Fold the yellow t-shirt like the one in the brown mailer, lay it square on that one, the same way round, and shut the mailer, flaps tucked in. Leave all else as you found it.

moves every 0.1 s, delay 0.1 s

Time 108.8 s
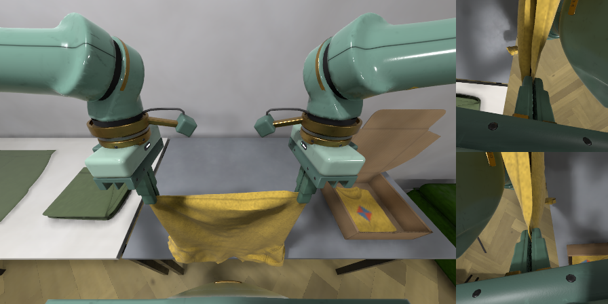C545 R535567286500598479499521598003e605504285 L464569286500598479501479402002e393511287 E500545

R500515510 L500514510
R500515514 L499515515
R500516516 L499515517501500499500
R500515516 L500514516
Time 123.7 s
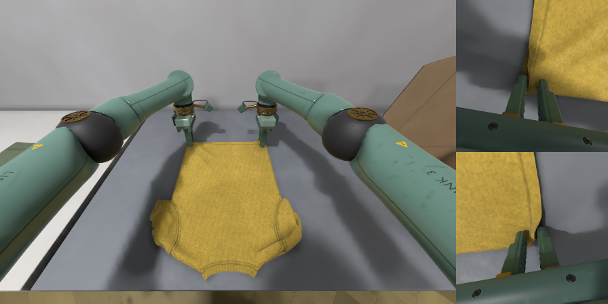C545 R534601364500599486499514599017e556541302 L463602363500599486501486401016e439543303 E500545

hold
hold
hold
R500497500501500500500 L500497500501500500500
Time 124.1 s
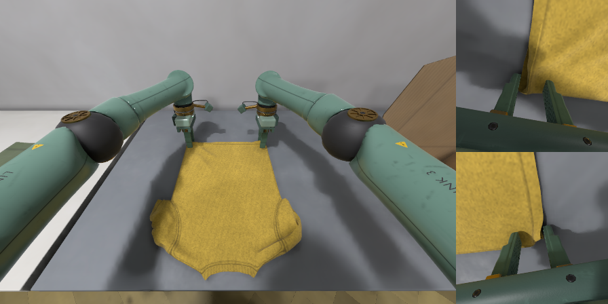C545 R534601364500599486499514599033e556541302 L463602363500599486501486401033e439543303 E500545

R501491500502500500500 L499491499503500500500
R502485499504500500504 L498485498504500500503
R503483498505500500500 L497483498505500500500
R503483498505500500500 L498483498505500500505
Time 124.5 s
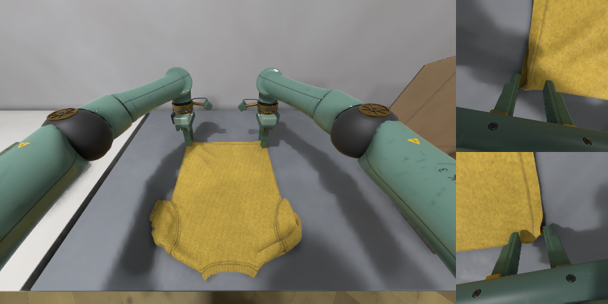C545 R535596364500600491499509600037e564537303 L463598363500600491501491400036e431540302 E500545

R502483499505500500500 L498483499505500500500
R503482496504500501511 L497482495504500500510
R509482486503500501500 L493482485e473486494
R514482476502500500510 L489481476501500500510
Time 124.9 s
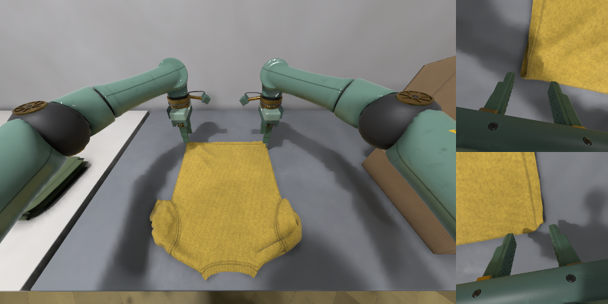C545 R537589361500600497499503600048e574532301 L461590360500600497501497400048e422536301 E500545

R516481471 L486482471501500500500
R516481471500500500509 L486482470501500500509
R516482472 L486482471
R516482472500500500510 L487482471500500500510
